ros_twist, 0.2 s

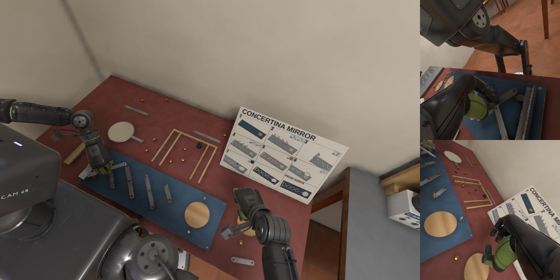R 290 -354 159, 0 1 -100, 81 58 1, 10, tips 18 29 106, 18 65 108, 6 43 74, -10 40 66, -21 39 60. L 225 204 66, -2 -3 -100, 66 75 -3, 1, tips 15 -39 123, 23 -53 124, 6 -56 125, -10 -43 56, -22 -42 51. Base. Camera 77 -300 838, 52 18 -84, 41 -91 6

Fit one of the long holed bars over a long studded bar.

right_twist: {linear: {x: 0.000, y: 0.000, z: 0.000}, angular: {x: 0.00, y: 0.00, z: 0.00}}
right_gripper: {position: 0.010}
right_thumb: {thumb_x: 0.000, thumb_y: 0.000, thumb_z: 0.000}
right_index: {index_x: 0.000, index_y: 0.000, index_z: 0.000}
right_middle: {middle_x: 0.000, middle_y: 0.000, middle_z: 0.000}
right_ring: {ring_x: 0.000, ring_y: 0.000, ring_z: 0.000}
right_little: {little_x: 0.000, little_y: 0.000, little_z: 0.000}
left_twist: {linear: {x: 0.000, y: -0.002, z: -0.020}, angular: {x: 0.00, y: 0.00, z: -0.09}}
left_gripper: {position: 0.000}
left_thumb: {thumb_x: 0.000, thumb_y: 0.000, thumb_z: 0.000}
left_index: {index_x: 0.000, index_y: 0.000, index_z: 0.000}
left_middle: {middle_x: 0.000, middle_y: 0.000, middle_z: 0.000}
left_ring: {ring_x: 0.000, ring_y: 0.000, ring_z: 0.000}
left_little: {little_x: 0.000, little_y: 0.000, little_z: 0.000}
cmd_vel: {linear: {x: 0.000, y: 0.000}, angular: {z: 0.00}}
